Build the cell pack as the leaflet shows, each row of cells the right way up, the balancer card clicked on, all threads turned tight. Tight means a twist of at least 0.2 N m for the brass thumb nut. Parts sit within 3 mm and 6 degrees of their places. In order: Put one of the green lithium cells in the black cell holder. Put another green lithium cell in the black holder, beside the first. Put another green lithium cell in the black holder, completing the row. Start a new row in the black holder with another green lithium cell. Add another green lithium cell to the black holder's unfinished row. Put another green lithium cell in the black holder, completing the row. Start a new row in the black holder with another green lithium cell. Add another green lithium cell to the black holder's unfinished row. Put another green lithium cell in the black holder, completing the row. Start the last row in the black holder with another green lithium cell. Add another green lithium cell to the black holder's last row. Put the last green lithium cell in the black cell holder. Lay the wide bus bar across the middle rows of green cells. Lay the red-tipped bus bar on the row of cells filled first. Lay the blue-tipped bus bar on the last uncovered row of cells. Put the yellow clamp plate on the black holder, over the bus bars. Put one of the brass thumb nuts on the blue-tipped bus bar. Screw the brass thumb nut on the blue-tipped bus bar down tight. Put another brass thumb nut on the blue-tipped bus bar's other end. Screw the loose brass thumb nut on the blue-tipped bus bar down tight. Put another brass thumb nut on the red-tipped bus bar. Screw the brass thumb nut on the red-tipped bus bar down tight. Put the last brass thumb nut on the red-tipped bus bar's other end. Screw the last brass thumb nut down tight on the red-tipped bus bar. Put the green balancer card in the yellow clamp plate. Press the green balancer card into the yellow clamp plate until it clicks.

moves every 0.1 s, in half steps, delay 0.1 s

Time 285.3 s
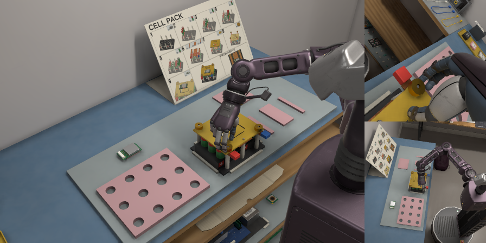C540 R520690444500600500442500418033t513517605i520563606m505562605r491534555l482533550e595636454

R484500455
R524498440
R556498444
R568498462
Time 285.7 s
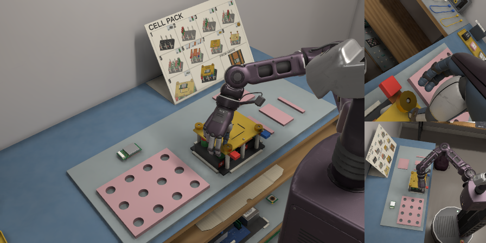C540 R522690436500600501442500418036t504513604i520562606m505562605r491534555l482533550e598635454

R567500491t510504501
R543498521t509508500
R498500549t502503500
R459500558t500501500e456496515
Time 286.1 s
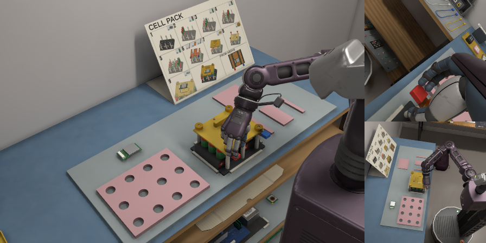C540 R530690437500600500442500418036t514518605i520567606m505565606r491534555l482533550e606636452

R434502550e431496517
R431502531t499499500i500494499m499493499e432496516
R447500494i498492499e451498510
R476498457m500499500
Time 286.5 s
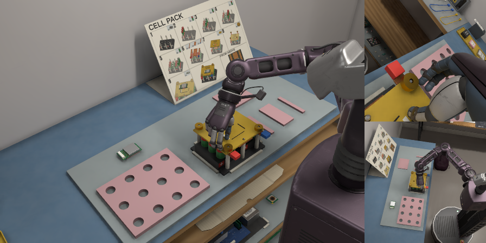C540 R519690444500600500442500418031t513517605i520561605m505561605r491534555l482533550e594635455

R517498436i500501500m500501500
R543498446
R540500490
R526502519t509502500
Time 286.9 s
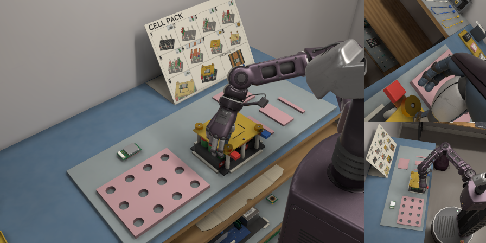C540 R523690436500600500442500418036t504513604i520562605m505562605r491534555l482533550e599635454

R512500520t512504500
Rt505502500
Rt501500500
Rt498500500
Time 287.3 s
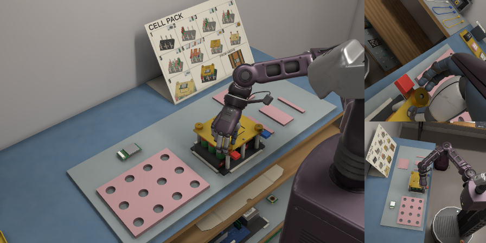C540 R524691439500600500442500418032t515517604i520562605m505562605r491534555l482533550e600636453

hold
hold
R501498498500498500500t500507500i500492500m500491500
R502500496t500511500i500489500m500488500
R502500496500498500500t500511500i500489500m500488500
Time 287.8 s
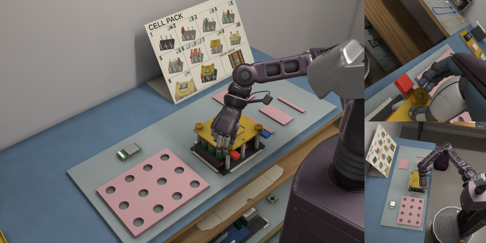C540 R524690439500600500443500418021t513522604i520556605m505556606r491534555l482533550e600636453

Rt500504500i500495500m500497500
Rt501510497i499496498m499494497r500500499l500500499
Rt503523491i498490496m499488494r500500498l500500498
Rt504532485i497485494m499483491l501500498
R501500498502504501500r500500498l501500498
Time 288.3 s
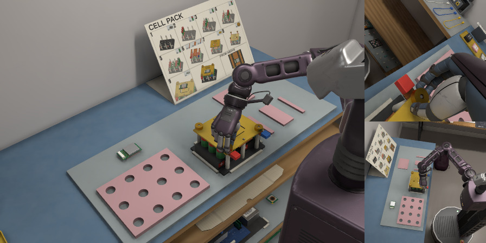C540 R525691439500600500443500418017t513524604i520553605m505554606r491534554l482533549e600636453

R499498497502508501500t503531486i498483494m499481491r500500498l501501498
R498498499500514500500r500500498
R498498499500522500500t504531485r500500498l500500498
R499500497500528500500i496483493m504488494r500500498l500500498
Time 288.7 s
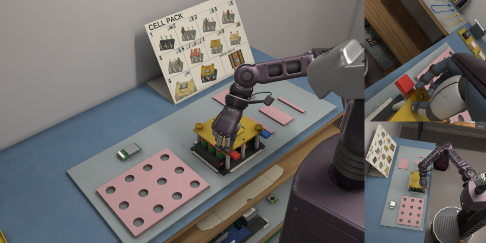C540 R525691439500600500439500421012t513526604i522553605m500549604r491534552l482534547e601636453

R500498496500534500500
R500498496500538500500r500501498l500500498
R498498495500540500500i495483492m503486492r500501498e526492494
R498498495500542500500t505527487i495484493m503487493l500501498
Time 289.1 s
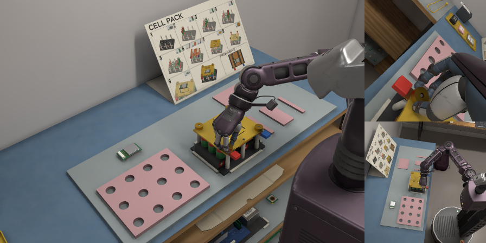C540 R525691439500600500422500438013t510526604i523552605m502551605r492534549l482534544e607635452

R497498496500542500500t507530485i494483493m502484492r500501498
R499500497500542500500m500484492
R499500497501542498500t510531485r500501499
R503500495501542498500t511531485
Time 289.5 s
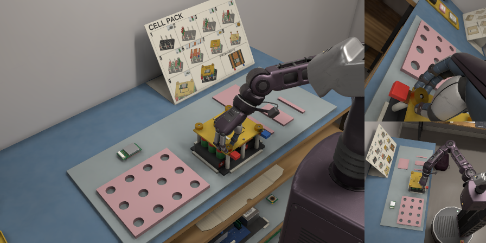C540 R524691439500600500408500462014t507526604i520552605m508552605r492536547l482535543e610635450

R503498495500542500500
R502498496500542500500
R502500496500542500500t514531485
R502498496501540498500
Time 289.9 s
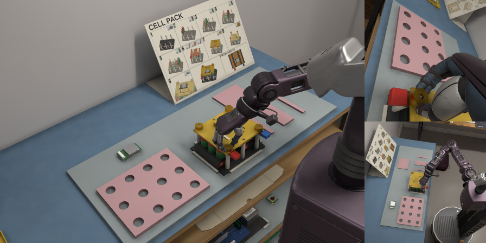C540 R524691439500600500401500489014t506526603i519552605m508552605r492536547l482535543e612635449

R502498496501526498500t516531485
Rt517531485
R502498496500504500500
Rt518532484m497483492
